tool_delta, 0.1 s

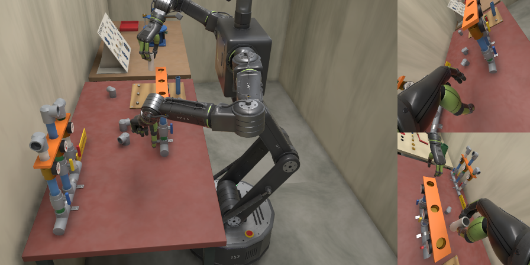R -192 571 1388, -1 100 -2, -59 -2 -80, 18, tips 15 31 123, 24 64 125, 6 64 125, -11 43 56, -22 42 51. L -166 730 1012, 1 100 1, 53 0 -85, 64, tips 15 -7 124, 24 -86 125, 7 -86 125, -10 -40 66, -21 -39 60. Base. Camera 1702, 1 57 82, 100 -2 0

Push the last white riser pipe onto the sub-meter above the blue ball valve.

R543531496500501491485t501522492i498489496m500489495r500500500l501499501 L500500500500500500501t500500500i500500500m500500500r500500500l500500500 B500500500
